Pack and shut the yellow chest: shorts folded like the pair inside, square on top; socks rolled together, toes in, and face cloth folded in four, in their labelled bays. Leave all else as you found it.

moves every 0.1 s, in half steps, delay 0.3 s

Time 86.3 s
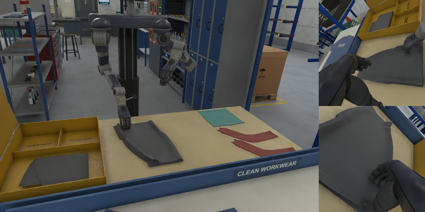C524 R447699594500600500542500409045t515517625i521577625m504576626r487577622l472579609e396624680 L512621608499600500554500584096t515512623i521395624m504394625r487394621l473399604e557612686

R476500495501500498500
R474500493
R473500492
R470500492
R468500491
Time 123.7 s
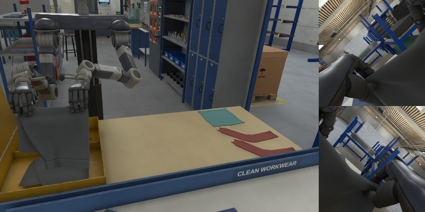C524 R370609450517583447539445426003t519535624i523554627m508552626r488545620l472549609e343627557 L414609461511583446498555584002t517458624i522441626m505442625r487446622l473447609e459605566

R498516456494502498500 L500514455494500498500
R501518459493502499500 L504518459493500499500
R507518461493500499500 L506518463493500499500
R509518465494500500500 L509520465493500499500
R509520468494500500500 L512522468
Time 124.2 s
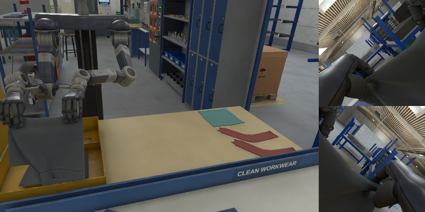C524 R369615436518580443537441428003t519535624i523554627m508552626r488545620l472549609e342624552 L413614447512580442499559581002t517458624i522441626m505442625r487446622l473447609e453601562

R512526471496500499500 L512524471496498499500
R511528472496500499500 L512526474496498499500
R510530477496500499500 L511532478496500499500
R507530480 L510530479
R507528482 L507528482497500500500
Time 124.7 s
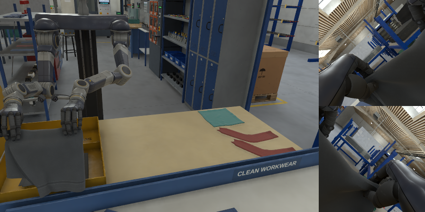C524 R372622426518578440537438431003t519535624i523554627m508552626r488545620l472549609e342621547 L415622437513578439499562578002t517458624i522441626m505442625r487446622l473447609e446598559

R506524487497502500500 L506522487497500500500
R504512495 L505512497
R503502503
hold
hold
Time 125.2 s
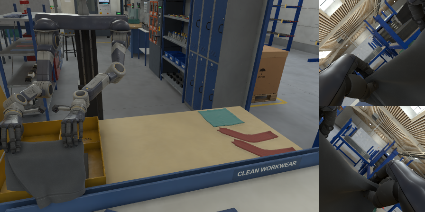C524 R373629420518577439537437432003t519535624i523554627m508552626r488545620l472549609e342619545 L416629431513577437500564577002t517458624i522441626m505442625r487446622l473447609e439594556

hold
hold
R503496503
R505494504 L503494508
L503494508
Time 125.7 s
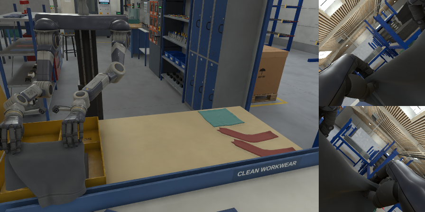C524 R373629420518577438537437432003t519535624i523554627m508552626r488545620l472549609e342619545 L417629431513576437500564577002t517458624i522441626m505442625r487446622l473447609e439594557

hold
hold
hold
hold
hold
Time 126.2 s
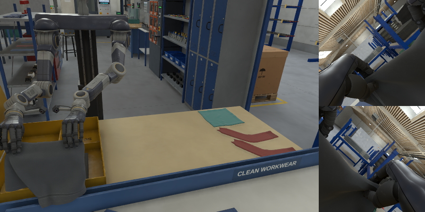C524 R374629420518577438537437432003t519535624i523554627m508552626r488545620l472549609e342619545 L417629432513576437500564577002t517458624i522441626m505442625r487446622l473447609e440595557

hold
hold
R498502514 L498502514
R494506522 L496506523
R493510526 L496510529
R495510527498498499500 L493510529
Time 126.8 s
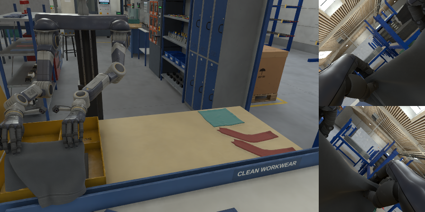C524 R374629421518577438537437432003t519535624i523554627m508552626r488545620l472549609e342619546 L417629432513576437500564577002t517458624i522441626m505442625r487446622l473447609e441595557

R495514524 L495512527
R493516523 L493514526
R493516523 L495518524e509512508
R495518524 L496518523
R496520520 L497522521
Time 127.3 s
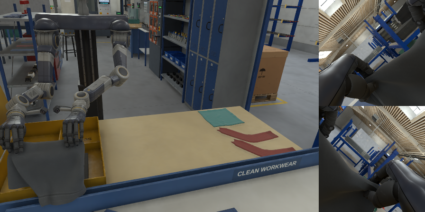C524 R372633427519576438537436432003t519535624i523554627m508552626r488545620l472549609e341624552 L415633438513576437500564577002t517458624i522441626m505442625r487446622l473447609e445602561

R496522517 L497522519
R498524514 L498526514
R499528510 L499528510
R499534507 L501532508
R499536507 L499536507
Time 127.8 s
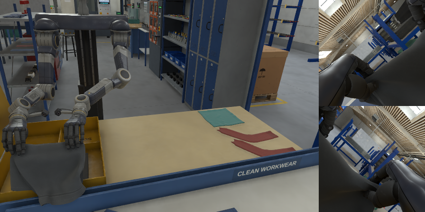C524 R370640431519576438537436432003t519535624i523554627m508552626r488545620l472549609e339627556 L413639443513576437500564577002t517458624i522441626m505442625r487446622l473447609e446606564

R499536507 L499538507
R499538507 L501538508
R499540507 L499540510
R501540508 L501538508
R499536510 L501534508
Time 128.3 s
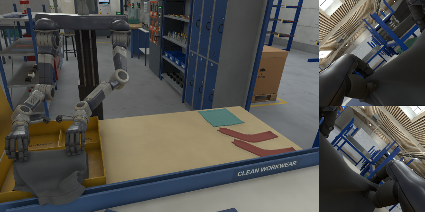C524 R370650433519576438537436432003t519535624i523554627m508552626r488545620l472549609e338628558 L413650444513576437500564577002t517458624i522441626m505442625r487446622l473447609e442607564

R499532510 L498532511
R497530516 L497530519
R496528523 L496528526
R494524532 L494526532
R493520536 L493520536
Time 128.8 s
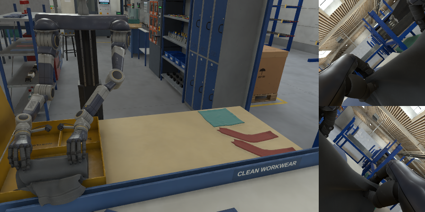C524 R369661434519576438537436432003t519535624i523554627m508552626r488545620l472549609e338629559 L412661445513576437500564577002t517458624i522441626m505442625r487446622l473447609e436607564

R491512535 L491514537
R492506533 L493506536
R492504533 L492504533502500501500
R491504535503500500500 L492504533
R490502533 L492502533502500501500
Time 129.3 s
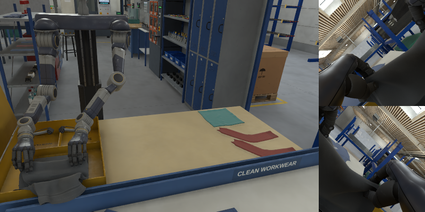C524 R367667442519576438537436432003t519535624i523554627m508552626r488545620l472549609e338632567 L410667454513576437500564577002t517458624i522441626m505442625r487447622l473447609e440613569

R491502532 L491502535
R492502533502500501500 L491502532
R491500532 L494500532501500498500
R492498530 L491500532e512510513
R492500530 L492500530502500501500
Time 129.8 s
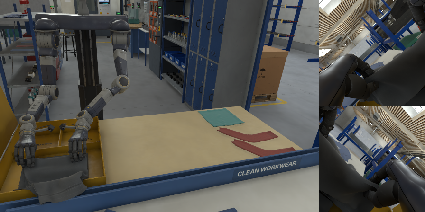C524 R364669451519577439537437431003t519535624i523554627m508552626r488545620l472549609e337635576 L407668462513577438499563578002t517458624i522441626m505442625r487447622l473447609e445619575

R491500529502500501500 L492500530
R492498527 L493498529
R493498526 L492498527
R493498526501500498500 L495498524
R496498517 L497498516
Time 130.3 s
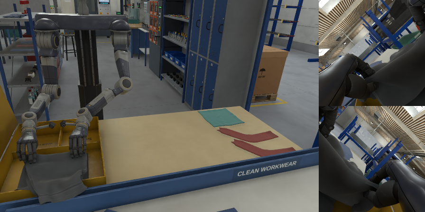C524 R362669458518578440537438431003t519535624i523554627m508552626r488545620l472549609e337637583 L405669470513578439499561579002t517458624i522441626m505442625r487446622l473447609e448622580

L499498507
L500498503502500501500
hold
hold
hold
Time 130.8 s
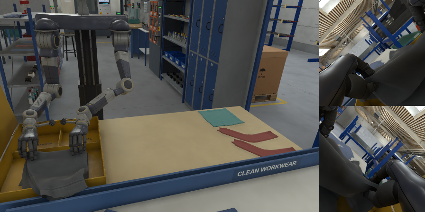C524 R361669462519579441537439430003t519535624i523554627m508552626r488545620l472549609e337637587 L404669474513578439499561579002t517458624i522441626m505442625r487446622l473447609e449624583

hold
L502500501
R499498502 L500500500
hold
hold
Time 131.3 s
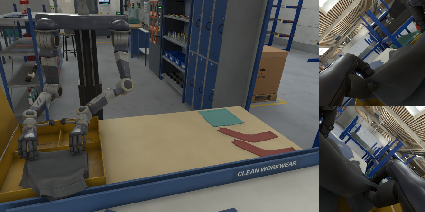C524 R361669462519579441537439430003t519535624i523554627m508552626r488545620l472549609e337637587 L404669474512579440499561579002t517458624i522441626m505442625r487446622l473447609e449624583

hold
hold
hold
hold
hold
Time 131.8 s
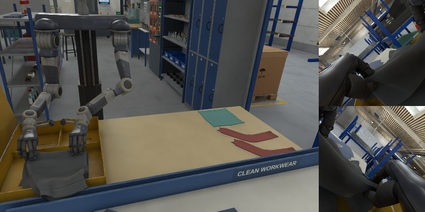C524 R361669462519579441537439430003t519535624i523554627m508552626r488545620l472549609e337637586 L404669473512579440499561579002t517458624i522441626m505442625r487446622l473447609e448623582

hold
R498502511 L498502511
R496506520502500501500 L496506520501500498500
R495508524 L495510524503500500500
R495508527503500503500 L496512526
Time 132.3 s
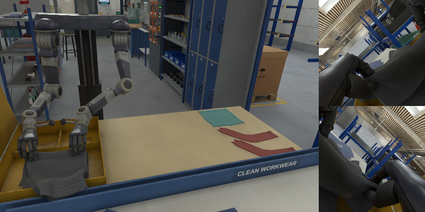C524 R361669462519579441537439430003t519535624i523554627m508552626r488545620l472549609e337637587 L404669473512579440499561579002t517458624i522441626m505442625r487446622l473447609e448624583

R493512529504500501500 L495512527502500501500
R493514529504500501500 L493512529504500501500
R492514530 L492514530504500501500
R491516532504500501500 L491518532504500501500
R491516532504500501500 L492518533504500501500
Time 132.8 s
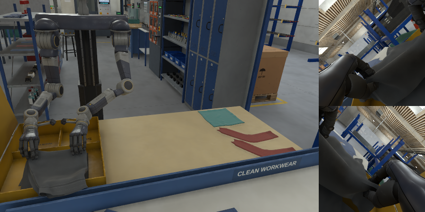C524 R359673469518580443538441428003t519535624i523554627m508552626r488546620l472549609e337637593 L402673480512580442499559581002t517458624i522441626m505442625r487446622l473447609e449626587

R491518532504500501500 L492518533504500501500
R491520532504500501500 L491518532504500501500
R491518532504500501500 L491520532
R491518532504500501500 L491520532504500501500
R492520530504500501500 L492520530504500501500
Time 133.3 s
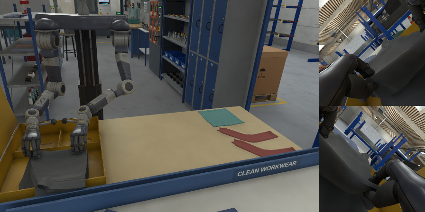C524 R356678477517583447539445426003t519535624i523554627m508552626r488546620l472549609e338637599 L400678488511583445498555583002t517458624i522441626m505442625r487446622l473447609e448629592

R493520529504500501500 L492520527504500501500
R493520526 L493520526e500502503
R493518523503500503500 L495518524504500501500
R494516522 L494516522
R496514520503500500500 L496514520
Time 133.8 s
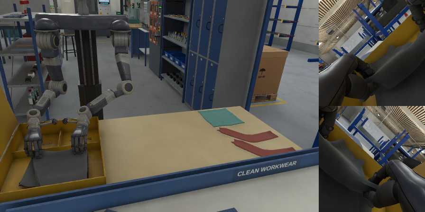C524 R354684485516585450539448424003t519535624i523554627m508552626r488546620l472549609e338637604 L397684496510585448498552585002t517459624i522441626m505442625r487446622l473447609e448631596

R494514519503500500500 L496512517502500501500
L498506511
R499500504
hold
hold
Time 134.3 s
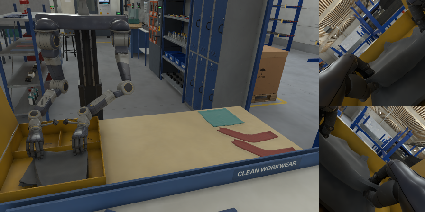C524 R352689490515586452539450423003t519535624i523553627m508552626r488546620l472549609e339636607 L396689501510586450497550586002t517459624i522441626m505442625r487446622l473447609e447632598

hold
R499500507502498501500 L498500509503500500500
R498504514506498502500 L495504515507498501500
R498504517507498501500 L497506519507498501500
R497504519507498501500 L496504520506500502500
R496506517509498502500r500498499 L496506520507498504500
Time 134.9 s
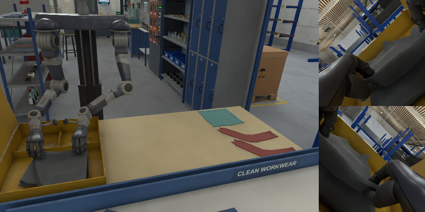C524 R352689491515587454540452422003t519535624i523553627m508552626r488545620l472549609e339636607 L395689502510588453497548588002t517459624i522441626m505442625r487446622l473447609e447632598

R497506519509498502500 L496506520509498502500
R497506516506498502500 L497504519507498501500
R498506514506500502500r501497499 L498504514506500502500
R499502510504500501500 L499502510
hold
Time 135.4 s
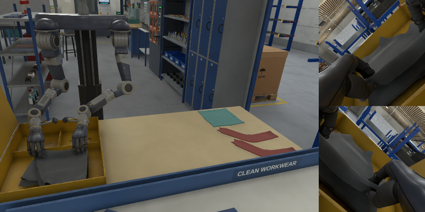C524 R351691495514591460543458420003t519534624i523553627m508552626r488545620l472549609e339636609 L394691507509591459495542591002t517459624i522441626m505442625r487446622l473447609e447633601

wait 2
Rt501539480i496473487m497489494r500499499 Lt504465480i498524489m500510495r500502499l499499500
Rt499524490i497488495m496498497r499508501l498508501 Lt501481490i498512494m500502498r500495500l498493501
Rt497499499i499508500m498513500r499522502l498518501 Lt499507499i500495498m500490500r501489500l498484501
Rt497485500i500518500m498518500r499525501l500524500 Lt499522501i502486499m500485500r501485500l500481500
Rt498482500i500520498m499515499r501517500 Lt499524502i501485500m500485501r501484499l501488499
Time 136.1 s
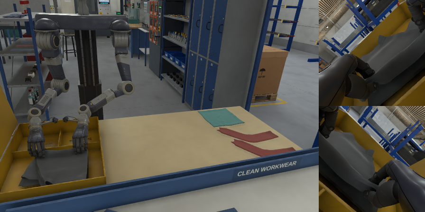C524 R351692496514591462543460419003t519534624i522554627m507552626r488545621l472550609e339636609 L394692508508591460495540591002t516459624i520441626m504442625r487446622l472446609e447633602

Rt498484500i500515498m499512500r501510499 Lt500518501m500492501r500490499l501492499
Rt499495500i500506499m500506500l501504499 Lt500506500i500497500m500498500r500495500
Ri500501500r500503500 Lt501500500l501497500
Rt500502500i500499500 Lt500498500i500501500
Ri500499500
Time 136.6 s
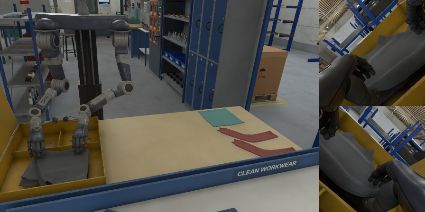C524 R351692496514591462543460419042t515518624i521575625m504573625r488573621l472575609e339636609 L394692508508591460495540591042t515482624i521425625m504425626r488426621l472425609e447633602

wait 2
R498490511 L497490513
R494480522502500501500 L493480523503498500500
R492472527504500501500 L492472527504498501500
R492466527504500501500 L493468526504500501500
R493462526507500501500 L493464526506502502500
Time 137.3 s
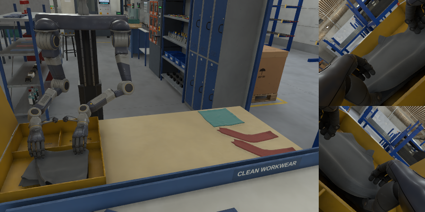C524 R351690498514592462543460419041t515519624i521575625m504575625r488575622l472577609e340635612 L393690510508592461495540592040t515481624i521426625m504426625r488425622l473423609e447634604

R496458523509498502500 L493458523509500502500
R496456520509500502500 L496454520510500504500
R494452519509500502500 L496454520510500504500
R494452519510500504500 L494452519510500504500
R496452517510500504500 L494450516509500502500
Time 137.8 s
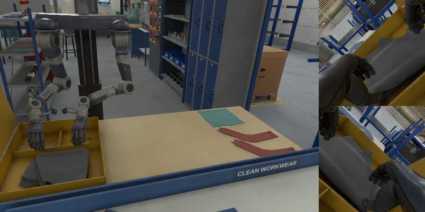C524 R349680504512594468544466417041t515519624i521575625m504575625r488575622l472577609e341634617 L391680516506594467494534594040t515481624i521426625m504426625r488425622l473423609e447635610

R497452513511500502500 L498450511509500502500
R498454509509500502500 L498454509509500502500e508494475
R499458504507498501500 L498458506509500502500
R500464503507498501500 L500464503507500501500
R500478503 L500478503
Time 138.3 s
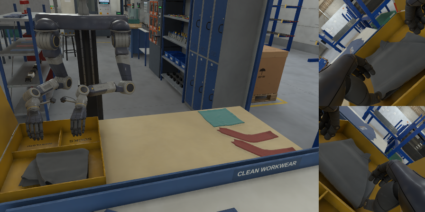C524 R347668509510597477544475414041t515519624i521575625m504575625r488575622l472577609e341634617 L390667521503597475493525597040t515481624i521426625m504426625r488425622l473423609e448635608

hold
hold
hold
hold
hold
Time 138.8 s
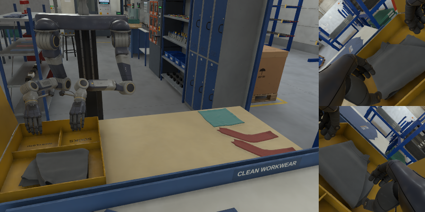C524 R347662509509598481545479413041t515519624i521575625m504575625r488575622l472577609e340635614 L390662521503598479493521598040t515481624i521426625m504426625r488425622l473423609e448634605

R500500500 L500500500
R500500500 L500500500
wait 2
R516498482t500504500i500497500m500496500r500496500l500494500 L505504497502500501500t500496500i500504500m500504500r500505500l500503500
R530500462499502502500t500511500i500489500m500488500r500488500l500488500 L508510491504500501500t500493500i500507500m500507500l500507500
R536502452t500511500i500489500l500494500 L511512488504500501500t501490498i500504499m500502499r500505500l500505500
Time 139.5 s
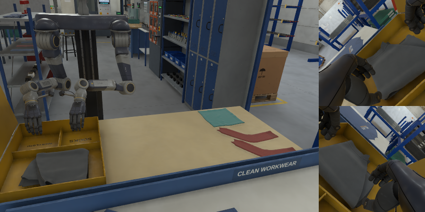C524 R347662509509598481545479413041t515519624i521575625m504575625r488575622l472577609e340635614 L390662521503598479493521598040t515481624i521426625m504426625r488425622l473423609e448634605

R539502449498502499500t501504500i500498500m500499500r500496500l501497500 L511512488504500501500t500498500i500502500m500502500r500504500l500501500
R540502448t502516496i500492498m500497499r500498500l501497500 L511514488504500501500t500498500i500503500m500504500r500505500l500504500
R543504447497502500500t500501500i500499500m500499500l500497500 L509516489507500501500t499499501m500504501
R544506446497504500500t501512496i500492498m500494499 L509516489507500501500t500497500i500504500m500504500
R546506444t499495502i500501501m500499501 L511518488507500501500t501490497i500505499m500502499
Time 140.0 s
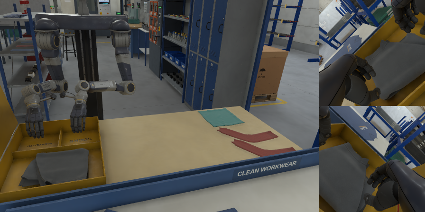C524 R355663497509598480544478413021t515530624i521566625m504566625r488564622l473568609e338637602 L392665518502599483493517598027t516473624i521431625m504431625r488432622l473429610e449633603

R544508443497502500500t500505499i500497500m500498500 L511520488507500501500t502475491i499512496m500507497
R543512445497504500500t499493502i500504501m500501500 L511522488507498501500t500497500i500501500m500501500
R543516447i500502500m500501500 L511522488507498501500t500494499i500503500m500503500
R543516450497502500500i500502501 L509522492507500501500t499515505i501494503m500497502
R542518452497504500500 L508522494507500501500t499511503
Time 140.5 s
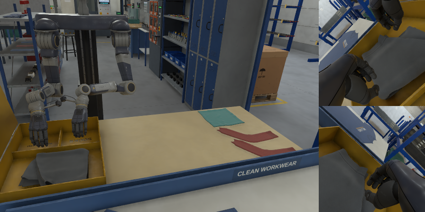C524 R367665481508597479542477412008t516537623i521560625m504561625r488563622l472565609e337637587 L395670514501600490493510599001t516456619i520442623m504438623r488435622l473433610e450632599

R539520455 L507522492507500501500i500496501
R537522458497502497500 L505524494506500502500
R534522461496504499500 L504526495506500502500
R532524467497504500500 L504524498
R528524471e507484461 L503524500
